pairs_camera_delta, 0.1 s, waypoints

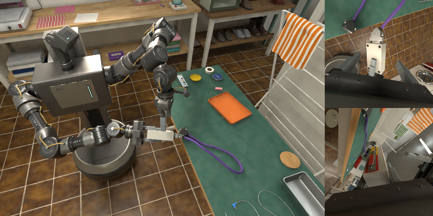R -18 125 872, 99 9 -13, 9 -100 0, 41. L 17 58 825, 3 87 49, -23 49 -84, 102. Camera 859, 0 -67 -74

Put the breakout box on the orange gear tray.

R: position x=-1 y=-2 z=+0 rotation rx=-43.4 ry=-4.5 rz=+6.0 grip=-10 | L: position x=-23 y=+1 z=+1 rotation rx=+0.0 ry=+3.1 rz=+1.3
